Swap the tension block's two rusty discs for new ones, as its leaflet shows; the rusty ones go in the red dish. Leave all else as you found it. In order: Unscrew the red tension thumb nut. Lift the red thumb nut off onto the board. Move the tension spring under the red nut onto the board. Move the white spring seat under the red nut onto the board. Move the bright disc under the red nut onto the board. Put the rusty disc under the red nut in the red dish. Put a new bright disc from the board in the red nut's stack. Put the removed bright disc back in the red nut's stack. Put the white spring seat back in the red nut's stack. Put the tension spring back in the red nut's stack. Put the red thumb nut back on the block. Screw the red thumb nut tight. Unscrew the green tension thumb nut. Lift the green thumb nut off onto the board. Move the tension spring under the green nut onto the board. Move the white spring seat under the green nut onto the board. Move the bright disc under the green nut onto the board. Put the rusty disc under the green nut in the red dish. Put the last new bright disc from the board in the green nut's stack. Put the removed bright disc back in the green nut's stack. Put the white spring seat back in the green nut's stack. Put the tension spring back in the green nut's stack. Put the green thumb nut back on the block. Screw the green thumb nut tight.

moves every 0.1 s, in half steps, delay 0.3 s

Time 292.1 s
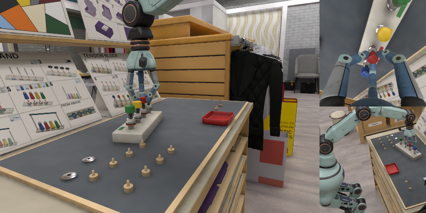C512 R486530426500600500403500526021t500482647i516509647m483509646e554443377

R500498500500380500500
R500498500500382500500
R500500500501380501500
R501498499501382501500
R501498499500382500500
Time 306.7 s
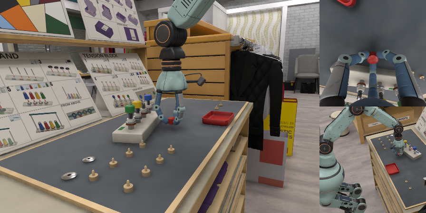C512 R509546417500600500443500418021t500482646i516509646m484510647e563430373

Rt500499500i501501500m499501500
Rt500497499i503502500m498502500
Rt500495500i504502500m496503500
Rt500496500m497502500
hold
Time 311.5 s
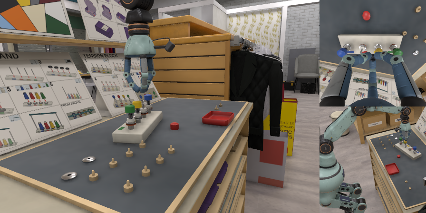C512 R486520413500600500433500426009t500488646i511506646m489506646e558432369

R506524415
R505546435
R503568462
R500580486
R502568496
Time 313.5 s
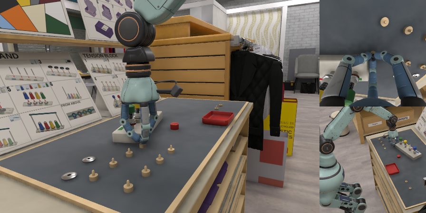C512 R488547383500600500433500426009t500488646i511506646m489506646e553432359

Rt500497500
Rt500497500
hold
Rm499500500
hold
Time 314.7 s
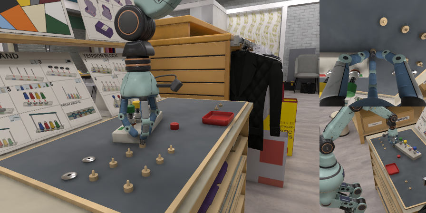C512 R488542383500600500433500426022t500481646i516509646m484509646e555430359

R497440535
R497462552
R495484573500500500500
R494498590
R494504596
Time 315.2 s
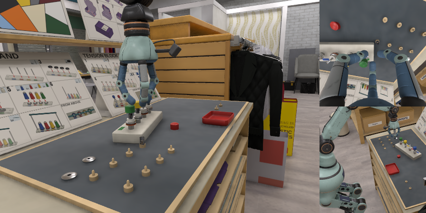C512 R487523389500600500433500426026t500479646i518510647m481510646e561424358

R494506599
R494506596
R494506588
R496506566
R497504544
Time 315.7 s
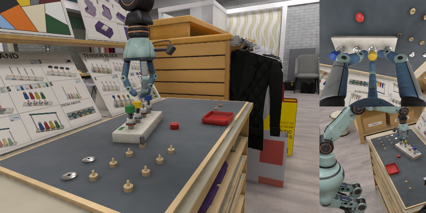C512 R486522413500600500433500426026t500479646i518510647m481510646e558432368

R498500521
hold
R500500500
hold
R500502500
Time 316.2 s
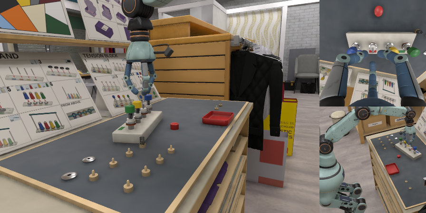C512 R486523426500600500433500426026t500479646i518510647m481510646e555441377

R500510500
R500522500
R500536500
R500546500
R500542500
R499532499t500505500i496498500m504498500
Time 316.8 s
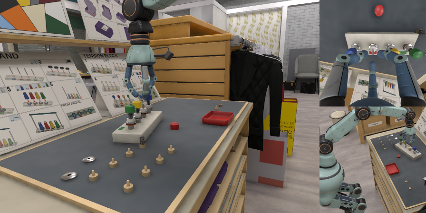C512 R486526427500600500433500426026t500479646i518510647m481510646e555442377

R501526499
R500522500t500505500i496498500m504498500
R500512500t500505500i496498500m504498500
Rt500501500i499500500m502499500
Rt500503498i495497497m504498498
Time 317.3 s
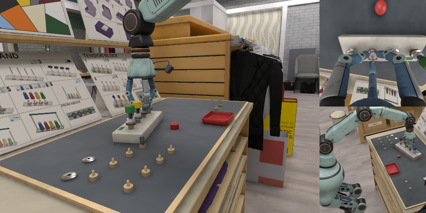C512 R486536426500600500433500426019t500483646i516509647m484509646e553445378

R500502500t500504498i494496497m506497497
Rt500503499i496497498m504498498
hold
R500498500
R500482500
R500462500
R500446500
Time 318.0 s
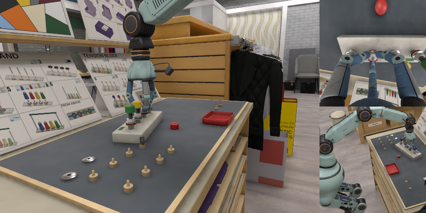C512 R486537426500600500433500426017t500484647i515508647m486508646e553445378

R500440500
R500440494
R499452482
R496468452
R494484421
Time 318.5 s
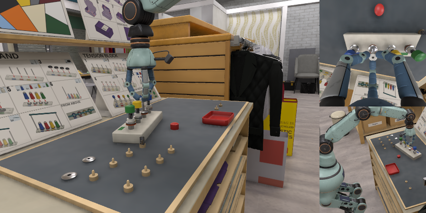C512 R486526426500600500433500426017t500484647i515508647m486508646e555442377

R493494402
R492500395
R494514396
R493528399t500504498
R495546404t500503498m503499498
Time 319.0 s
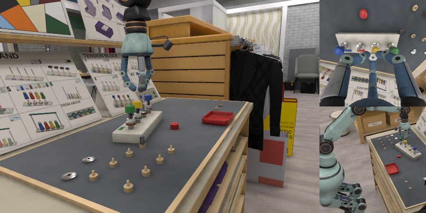C512 R485519411500600501433500426017t500484647i515508647m486508646e557432368

R494558412m503498498
R494562418
R495560425
R496548440t500504499i495497498
R497532462t500504498i495497497m504498498
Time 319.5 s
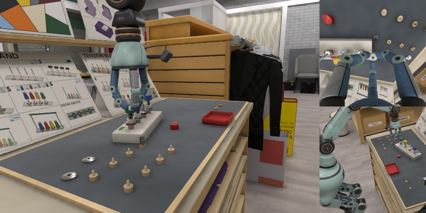C512 R482528384500600501433500426017t500484646i515508647m486508646e557428358

R499516482t500503499i496498498m503499499
hold
hold
hold
R497514500
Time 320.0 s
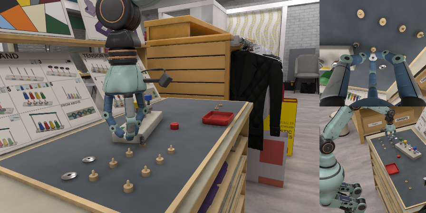C512 R481539371500600501433500426016t500485646i515508646m486508646e553430353

R497530500
R500532500
R500526500
R500522500
R500518500t500502499i497498499m502499499
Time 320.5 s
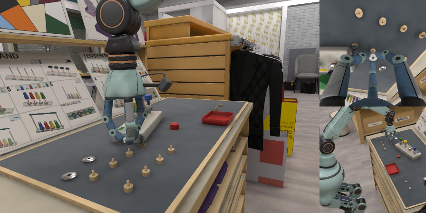C512 R481542370500600500433500426017t500484646i515508646m486508646e552432354

R500510500t500501500i499499500m501500500
Rt500499500i501501500m499501500
Rt500497500i503502500m497502500
Rt500496500m497502500
Rt500496500m498501500
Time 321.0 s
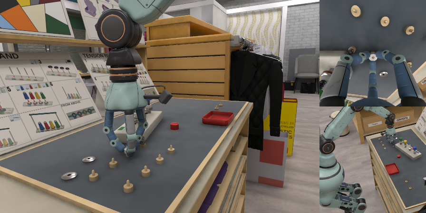C512 R481548371500600500433500426017t500484646i515509647m485508646e550434354

hold
Ri501500500m499500500
hold
hold
R500486500
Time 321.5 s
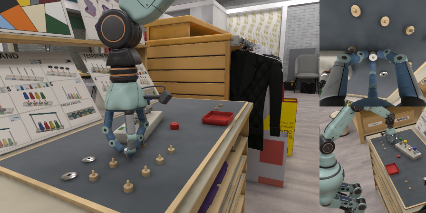C512 R481548370500600500433500426026t500479647i518510647m482510646e550434354

R501472504
R502466523
R503470541
R503478547
R501484540
R502492523
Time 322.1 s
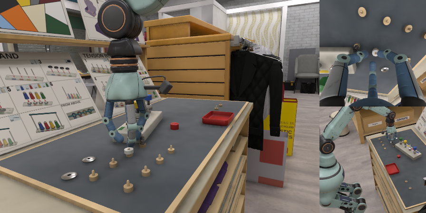C512 R481542374500600500433500426026t500479647i518510647m482510646e552432354

R501498507
hold
hold
hold
hold
Rt500496501i503502501m497502501
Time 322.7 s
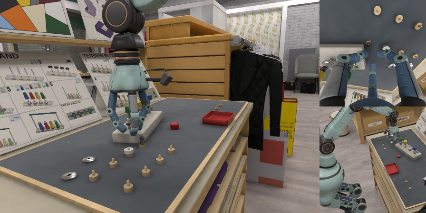C512 R482539381500600500433500426026t500479647i518510647m482510646e553432357

Rt500482505i515509504m485509505
Rt500461505i534520505m466520505
Rt500451500i544526500m456526500
Rt500460495i538522495m462522495
Rt500477495
Rt500490497
Rt500496499
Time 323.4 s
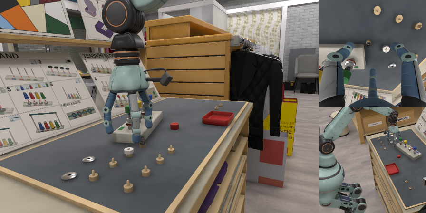C512 R482539380500600500433500426114t500434651i556532652m444532651e553432357

hold
hold
R501488501t500513500i490494500m510494500
R500476503t500513500
R500468508t500510499i491494499m509495499
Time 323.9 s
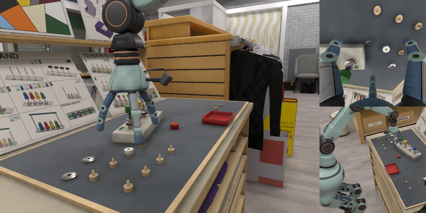C512 R482539380500600500433500426142t500418647i571541647m429541647e553432357

R501466513t500506499i491495499m509495499
R502462523t500506500i490494500m510494500
R502460531t500506500i489494500m511494500
R501466542t500506500i489494500m511494500
R504476551t500507500i489494500m510494500
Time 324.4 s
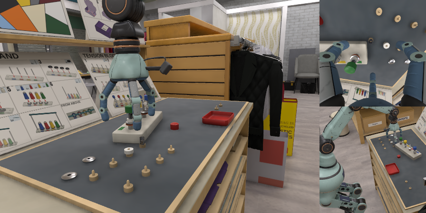C512 R482532383500600500433500426116t500433646i557532646m444533646e555429357

R505486558t500508500i489494499m510494499
R505490561500498500500t500508500i489494495m510494495
R505496564t500509500i490494491m510494492
R503502565500500500500t500509500i489493488m512493488
R503506565t500511497i490494491m511494491
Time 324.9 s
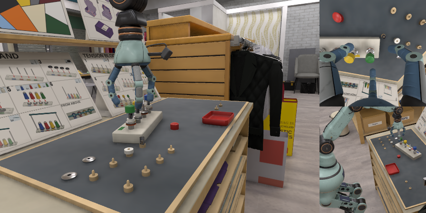C512 R483525396500600500433500426083t500444647i540523646m460523646e557429361

R503504565t500512492i491495495m509495494
R505506561t500512489i497499498m502499498
R504506560t500512489i497498499m503498499
R503506550t500510494i498499500
R504506543t500507497
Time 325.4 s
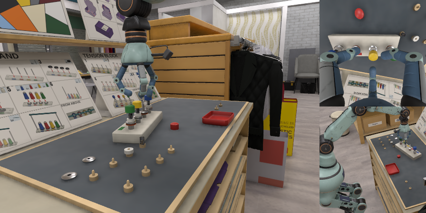C512 R485525413500600499433499426047t500461641i524514633m476514633e556435370

R503504533t500498503i498499499m502499499
R501504527t500496502i496497498m504498498
R500502514t500499499i500500501m500500501
R501500504t500506497i500500501m499500501
Rt500505498i502501501
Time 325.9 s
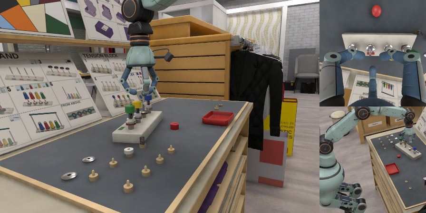C512 R486527425500600499433500426037t500471635i521512632m478512632e554441376

R500500500
R500502500t500501500
R500512500
R500522500
R500536500
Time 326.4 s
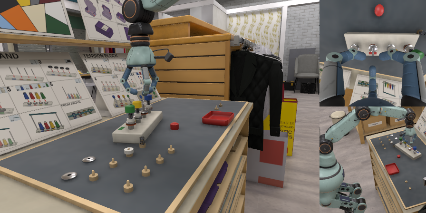C512 R486527426500600500433500426034t500474633i521512633m478512632e554442377

R499546499
R499546499
R500540500t500505500i495498500m504498500
R500530500
R500522500t500504500i495497500m504498500
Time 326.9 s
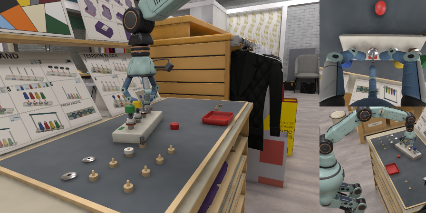C512 R486535426500600500433500426034t500475633i522512633m478512632e553445378

R500512500t500503500i496497500m504498500
Rt500503500i496497500m504498500
Rt500501500i499500500m502499500
Rt500500499i497498498m503499498
Rt500502497i495497496m505498496
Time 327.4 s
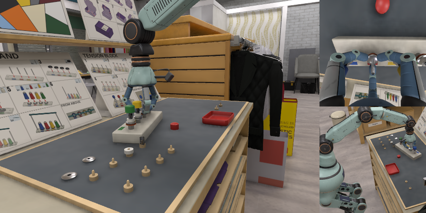C512 R486542426500600500433500426023t500480633i516509633m483510633e552447379

Rt500501498i496498497m503498497
R500498500
R500482500i497498498m502499499
R501464501t500501500
R501448501
R501438501
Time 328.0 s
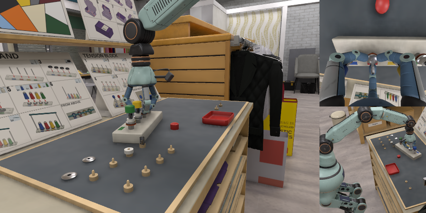C512 R486541426500600500433500426022t500480632i516509632m484509632e552447379

R501438501m503498499
R508444503500504500500i496497498m503498498
R532460511500516500500i498498499m502499499
R560480520500530500500
R576510525499536499500
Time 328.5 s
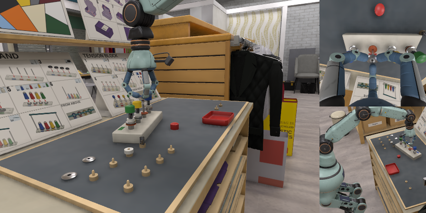C512 R486528426500600500433500426021t500480632i515509632m484509632e554442377

R580538527499536499500
R567566522500536500500
R552584517500536500500
R543592514499538499500i497498498m502498498
R539586513501536499500t500502498m503498498
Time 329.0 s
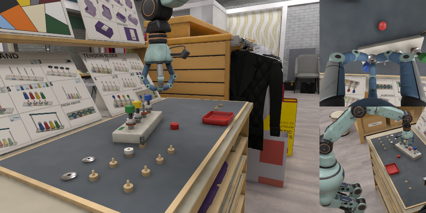C512 R502526431500600500416500445021t500480632i515509632m484509632e563433378

R531566510501536499500t500504498i496497498m504497498
R520544506500534500500
R510528505500522500500m504498498
R504520502t500502499i498498499m502499499
R500510500t500501500i499499500m501500500
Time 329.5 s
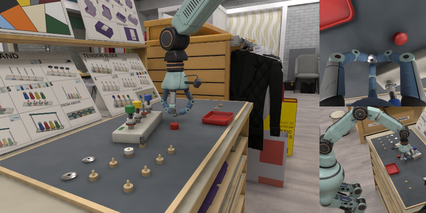C512 R513548435500600500403500477021t500480632i515508632m484509632e563437383

Rt500499500i501501500m499501500
Rt500496500i503502500m497502500
Rt500494500i505503500m495503500
Rt500496500i506503500
Rm497502500
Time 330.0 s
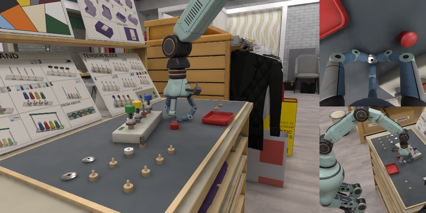C512 R515553436500600500401500487022t500480633i515509633m484509633e563439384

hold
hold
hold
R500482500
R499462499500496500500
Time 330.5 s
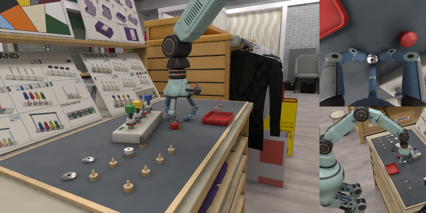C512 R514553436500600500401500487034t500475633i522512633m478512633e563439384

R494440497500484500500
R487428495500472500500
R475422491500464500500
R461424487500462500500
R440442480500464500500
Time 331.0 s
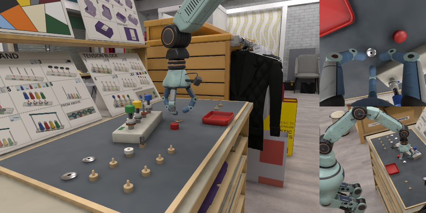C512 R514543435500600500402500479034t500475633i522512633m478512633e564435382

R424460475500464500500
R416480472499462499500
R417494473500464500500
R434498477500464500500
R457498483500466500500
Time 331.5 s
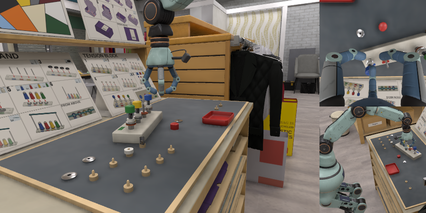C512 R499527430500600500416500446034t500475633i522512633m478512633e562434378

R479500492500480503500
R494500500500492503500
hold
hold
R500512500500502500500
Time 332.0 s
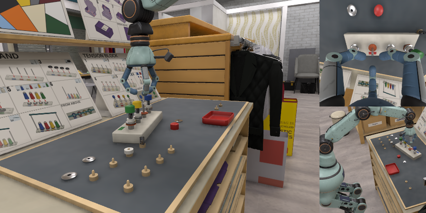C512 R486527426500600500433500426034t500475633i522512633m478512633e554442377

R500526500
R500542500
R500548500
R500548500
R500544500t500507500i495498500m505498500
